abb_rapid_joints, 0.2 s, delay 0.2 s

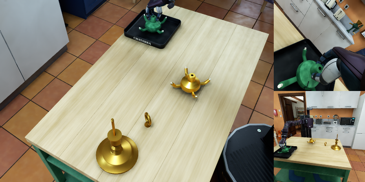R joints 101 79 -118 57 83 -42 28, 459 -652 75, 0 -3 -100, 74 -67 2, 22, tips 13 22 104, 17 57 105, 3 55 106, -11 49 102, -24 51 92. Torso joints 635. Base. Camera 938 316 836, -24 -59 -77, -92 38 -1
MoveAbsJ [100.7,78.8,-118.1,56.9,83.2,-41.6,27.7], vmax, fine, tool0;
g_MoveTo 21.6;
Set_thumb [13.0,21.7,104.3];
Set_index [16.6,56.5,105.5];
Set_middle [2.8,55.2,105.9];
Set_ring [-10.6,49.3,102.3];
Set_little [-23.6,51.4,92.0];
Set_torso [635.0];
Set_base [0.0,0.0,0.0];

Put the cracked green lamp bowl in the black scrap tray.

MoveAbsJ [100.8,78.8,-118.0,56.8,83.2,-41.7,27.5], vmax, fine, tool0;
g_MoveTo 51.9;
Set_thumb [13.1,6.6,104.4];
Set_index [16.4,72.2,105.5];
Set_middle [2.7,71.7,104.9];
Set_ring [-10.6,69.6,102.2];
Set_little [-23.6,69.8,92.0];
Set_base [0.2,0.1,0.0];
